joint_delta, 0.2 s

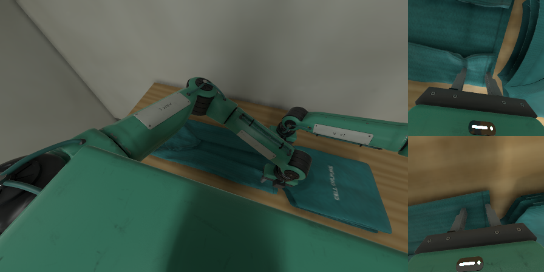R joints 87 40 -115 102 -98 65 -116, 551 -204 20, 0 0 -100, 0 -100 0, 45. L joints 78 -12 -108 93 76 -76 108, 357 -202 21, 0 -1 -100, -1 -100 1, 45. Torso joints 655. Base. Head 18 57. Camera 122 20 632, 51 17 -84, 31 -95 0

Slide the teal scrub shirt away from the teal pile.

R497500499499498498500500 L498499498498498501500500 B500500500
